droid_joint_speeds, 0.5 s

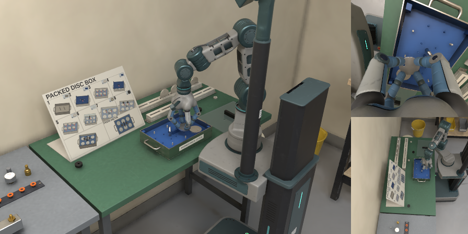R joints 60 -114 1 125 3 56 84, 320 79 102, 0 -4 -100, 85 -53 2, 37, tips 0 -28 156, 28 0 156, 0 27 156, -28 0 156. Torso joints 577. Base. Camera -650 1221 1022, 57 -64 -51, -74 -67 0

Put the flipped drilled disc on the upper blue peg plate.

[-0.02, -0.02, 0.08, 0.06, -0.01, -0.13, 0.03, 0.86, 0.000, 0.000, 0.000, 0.000, 0.000, 0.000, 0.000, 0.000, 0.000, 0.000, 0.000, 0.000, 0.000, 0.000, 0.000, 0.000]
